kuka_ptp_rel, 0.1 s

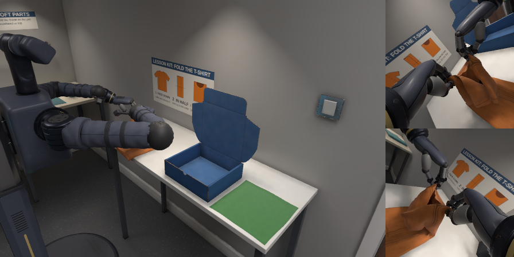R joints 93 54 -100 126 36 -36 60, 513 -61 984, 32 29 -90, 67 61 43, 0, tips 17 47 121, 24 58 125, 4 55 124, -13 51 121, -28 53 109. L joints 73 51 -77 125 41 -44 46, 522 55 985, 32 -29 -90, -68 60 -43, 0, tips 16 -47 121, 20 -60 125, 3 -55 123, -13 -53 122, -28 -54 109. Torso joints 648. Base. Camera -173 -1077 1549, 64 63 -44, 71 -71 1

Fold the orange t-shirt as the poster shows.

R: PTP_REL {A1 -0.30, A2 -0.43, A3 -0.09, A4 -1.01, A5 -0.01, A6 0.57, A7 -0.30}
L: PTP_REL {A1 0.01, A2 -0.29, A3 -0.14, A4 -0.99, A5 0.33, A6 0.57, A7 -0.59}
